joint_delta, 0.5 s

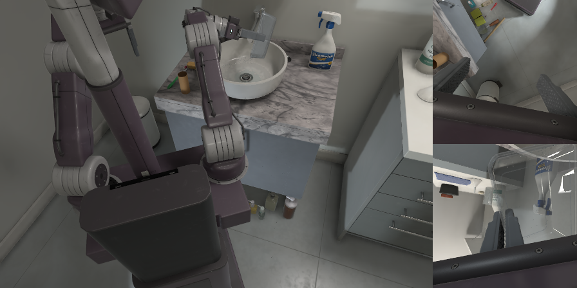R joints 4 47 64 -69 90 92, 491 -459 1106, -19 -92 -34, 94 -7 -33, 6. L joints -19 34 35 0 111 34, 453 55 1161, 0 0 -100, -26 97 0, 110. Torso joints 619. Camera -414 -90 1665, 63 -11 -77, -25 -97 -7

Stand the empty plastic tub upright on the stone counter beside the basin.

R636382579670397478495
